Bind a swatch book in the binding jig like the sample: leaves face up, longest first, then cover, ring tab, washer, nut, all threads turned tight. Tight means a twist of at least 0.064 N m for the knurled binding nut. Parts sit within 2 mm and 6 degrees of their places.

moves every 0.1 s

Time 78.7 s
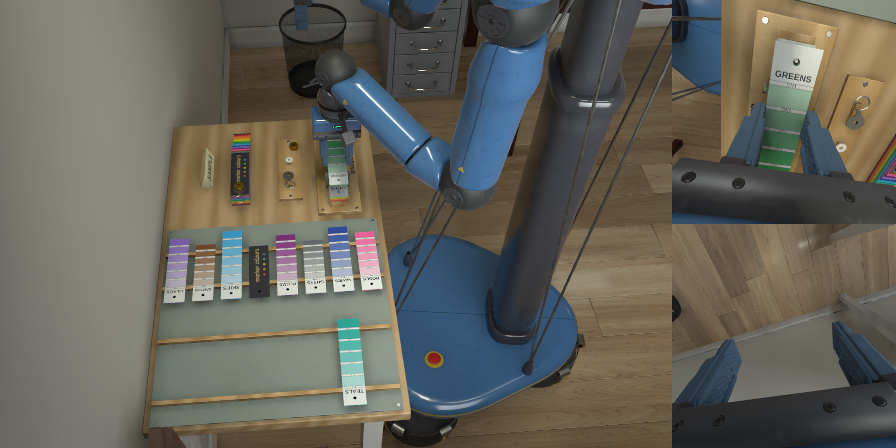C551 R480764632500600500494500400094e542728586 L500771513500600500400500492038e558734462

L500504500
L500505500
L500507500
L501509500
L501511499
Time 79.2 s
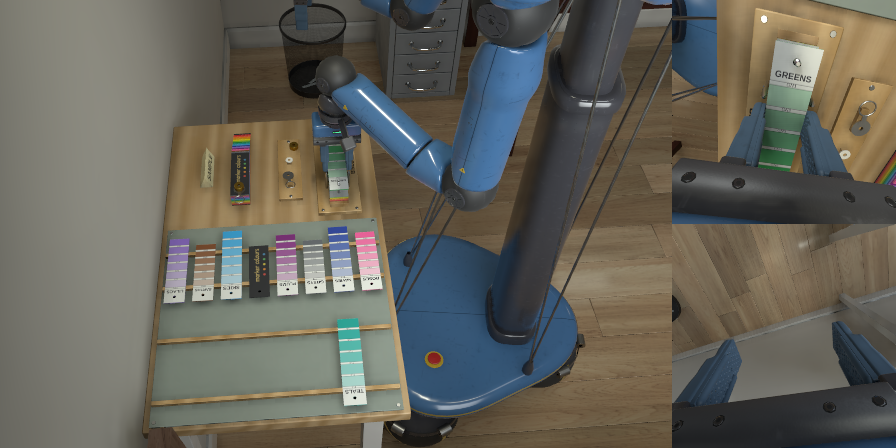C551 R480764632500600500494500400094e542728587 L501775513500600499400500492038e559734462

L500511499
L500509500
L500506501
L500503500
hold
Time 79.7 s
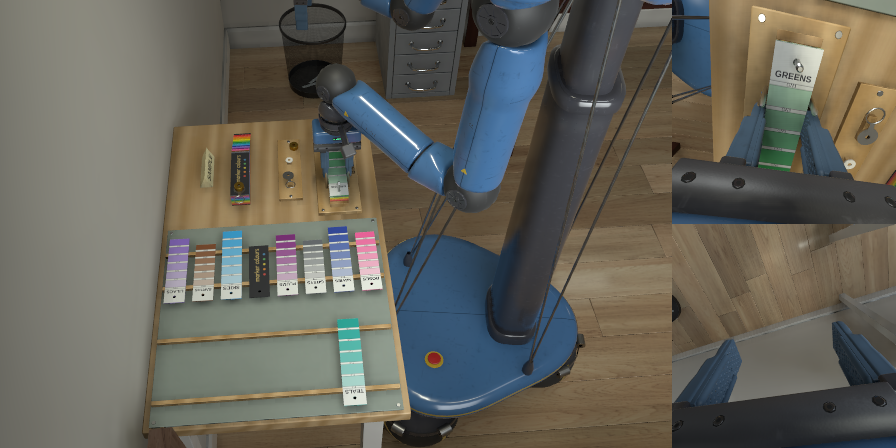C551 R480764632500600500494500400094e542728586 L501779513500600499400500492038e560734461

hold
L500499500500501500510
L500499500500501500505
hold
hold
hold
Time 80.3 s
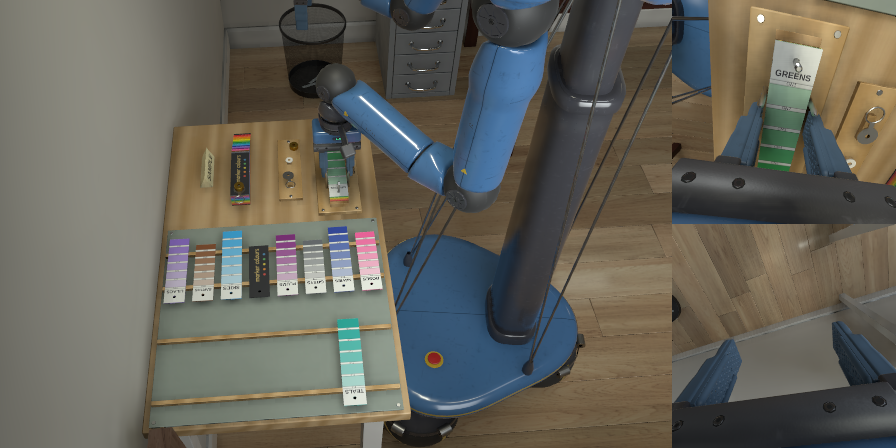C551 R480764632500600500494500400094e542728586 L501779513500600499400500493043e560734461

hold
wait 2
L500489500
L500478498
L501478484
L502484468
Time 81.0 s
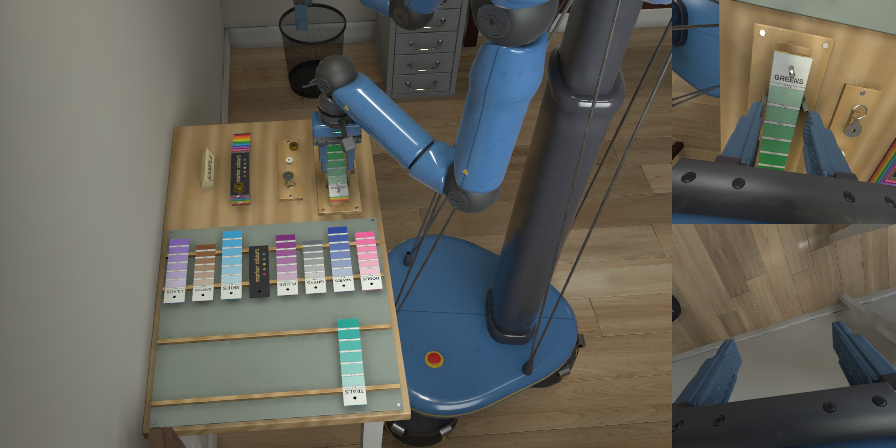C551 R480764632500600500494500400094e542728587 L501771508500600500400500493043e560734461

L502492456
L503498449
L503501447
L502502447
L502502447
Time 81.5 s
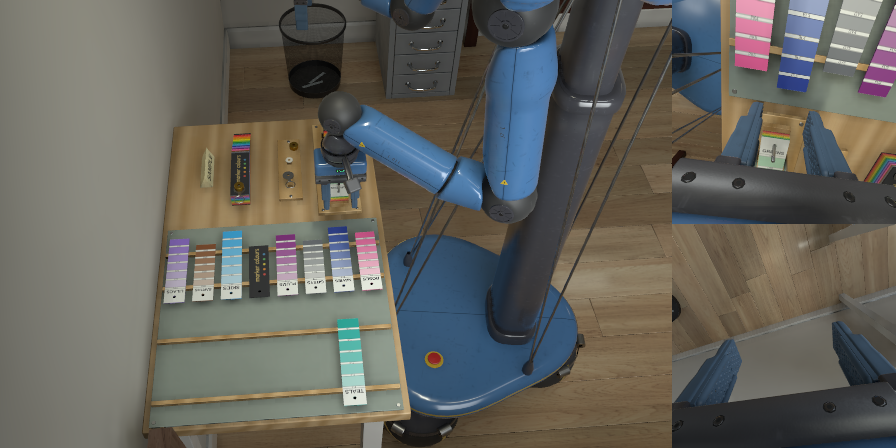C551 R480764632500600500494500400094e542728586 L503770480500600500400500493043e574733454

L502502447
L502502447
L502502446
L502503446
L502502446
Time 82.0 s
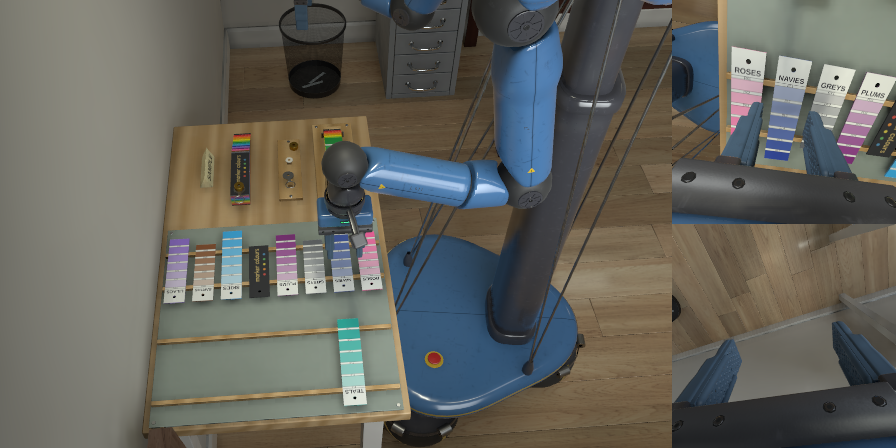C551 R480764632500600500494500400094e542728587 L504771450500600501400500493043e581732462

L502502446
L502502446
L502502446
L502502446
L502503446
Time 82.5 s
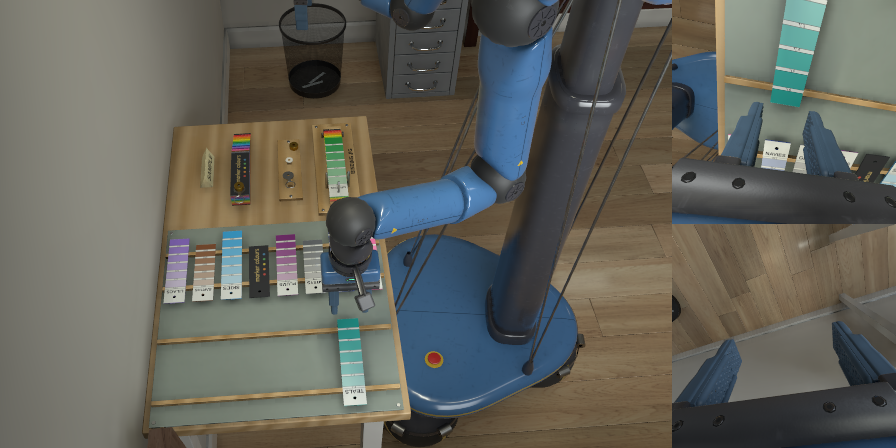C551 R480764632500600500494500400094e542728587 L506772421500600501400500493043e571733466

L501504447
L501509454
L501513464
L500513476
L500511486
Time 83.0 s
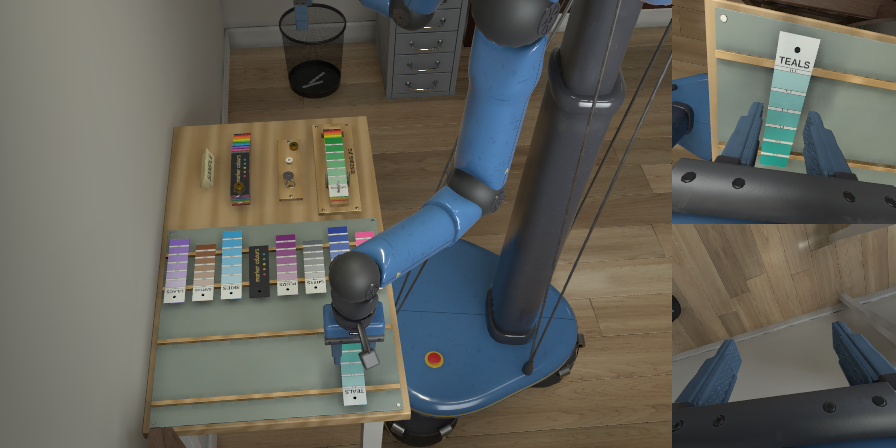C551 R480764632500600500494500400094e542728586 L507778401500600500400500493043e561734459

L500506494
hold
hold
L500505499
L499510499
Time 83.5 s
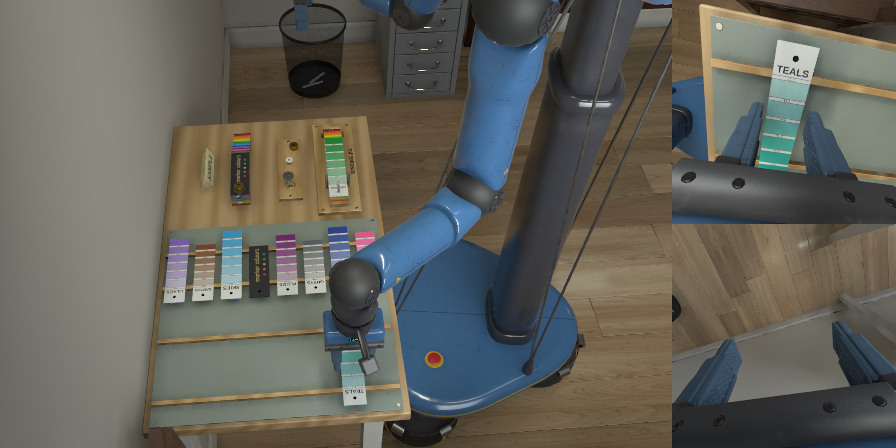C551 R480764632500600500494500400094e542728587 L507781400500600500400500493043e561734458

L500511500
L500510500
L500507500
L500503500
hold
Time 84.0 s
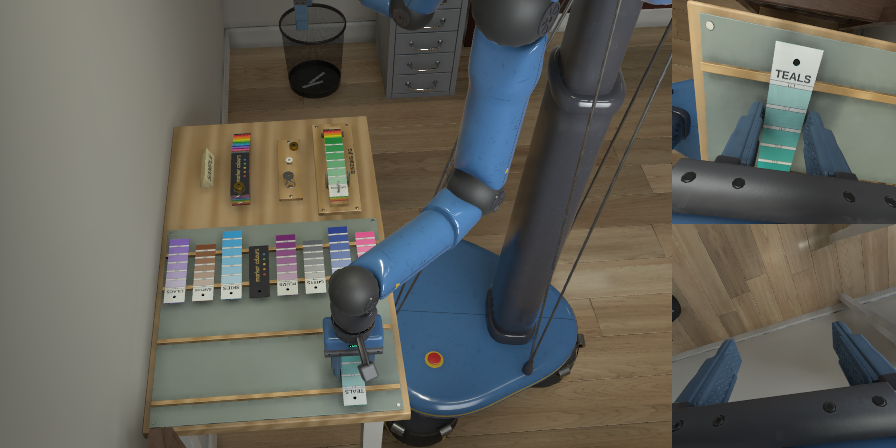C551 R480764632500600500494500400094e542728586 L507785400500600500400500493043e561734459

hold
L500500500500500499491
hold
L500500500500500500500
hold
hold
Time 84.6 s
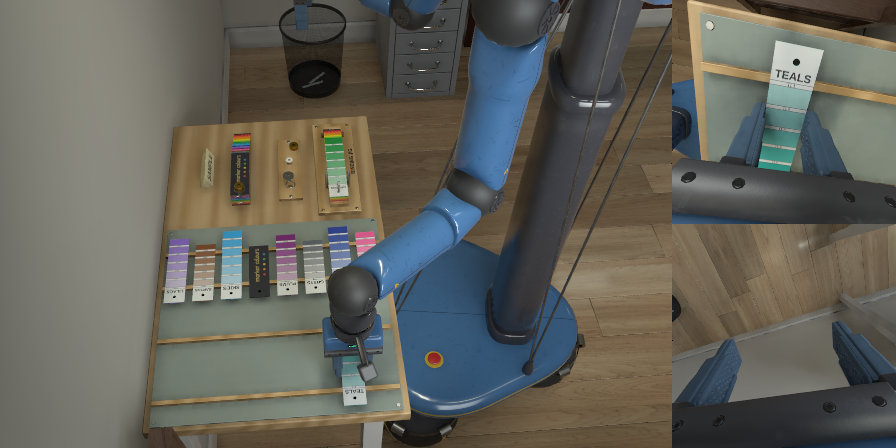C551 R480764632500600500494500400094e542728586 L507785400500600500400500493038e561734459

hold
L500492501
L500483505
L499477516
L499476528
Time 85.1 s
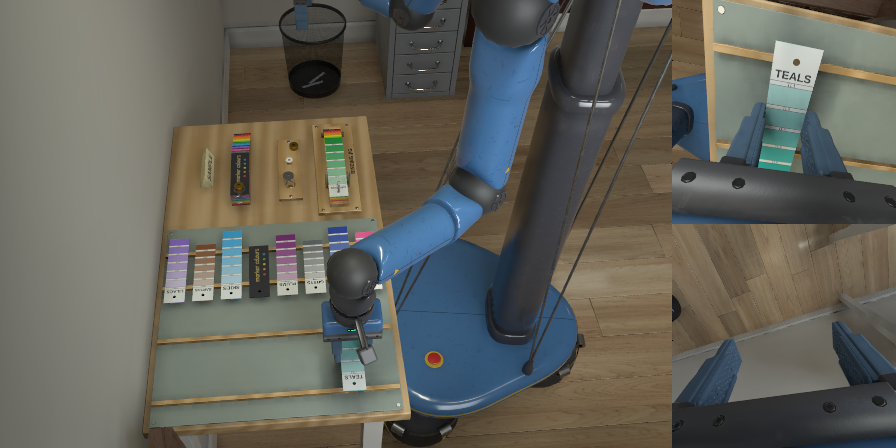C551 R480764632500600500494500400094e542728586 L507777405500600499400500493038e562734460

L499477539
L499481547
L498487551
L497493552
L498498553
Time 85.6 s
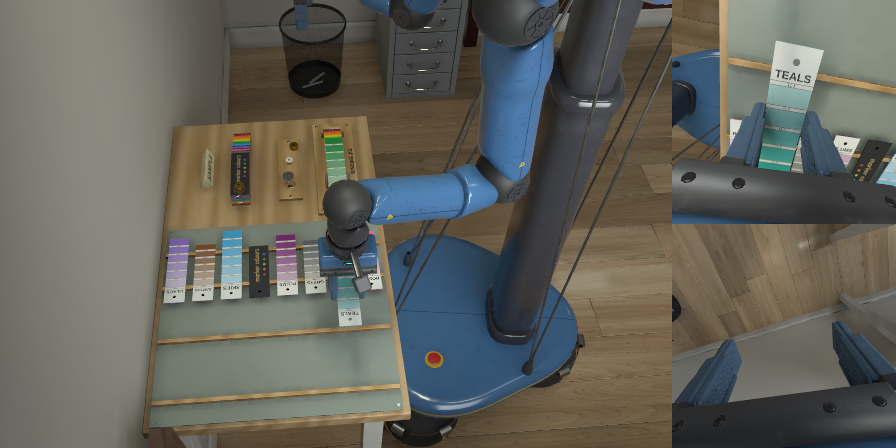C551 R480764632500600500494500400094e542728587 L505769432501600499400500493038e573733465

L498500554
L498500554
L498500554
L497501554
L497501554
